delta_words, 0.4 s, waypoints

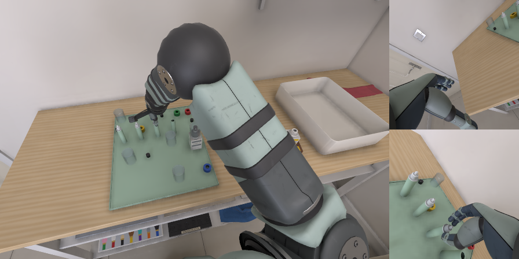R -151 499 487, 0 100 0, -39 0 92, 24, tips 13 21 104, 20 58 105, 5 58 105, -8 34 56. L -493 394 83, 0 100 0, 54 0 -84, 81, tips 13 10 103, 18 -89 104, 3 -89 105, -11 -90 102. Base. Head -33 48. Camera 597, 0 75 66, 100 0 0

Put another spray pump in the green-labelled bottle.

R up 1 cw 1 close 12t500506500i500493500m500491500r500500499 L right 0 B500500500
